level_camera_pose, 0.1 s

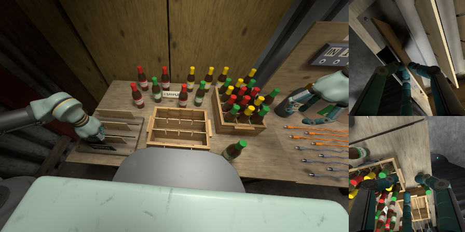R 426 317 233, 0 100 0, -76 0 -65, 41, tips 0 -29 146, 24 14 146, -25 15 146. L -360 529 242, -1 100 1, 8 -1 100, 3, tips 0 12 147, 9 -5 146, -4 -4 146. Base. Camera 628, 0 82 57, 100 0 0
R606579308500600500424500435041t500500500i500500500m500500500 L410632310499600501508499600003t500500500i500500500m500500500 B500500500

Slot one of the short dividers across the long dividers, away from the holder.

R606579308500600500424500435042t500500501m499500500 L410632310499600501508499600028t500469479i466520469m530520468
